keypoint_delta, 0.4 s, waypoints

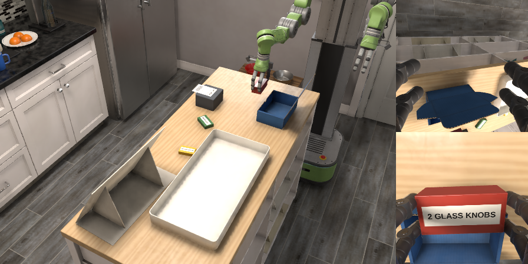R 314 1107 1719, -1 100 1, 48 -1 88, 93, tips 19 -55 147, 18 54 147, -18 55 147, -18 -55 147. L 738 933 1568, -24 91 -34, -39 -41 -82, 96, tips 18 56 147, 18 -56 147, -18 -56 147, -18 56 147. Base. Camera 2133, 0 64 77, 100 1 0

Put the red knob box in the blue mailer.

R622519409503499514497500483t500514500i500478500m500478500r500521500 L500500500502502504499498497t500500500i500500500m500500500r500500500 B500500500
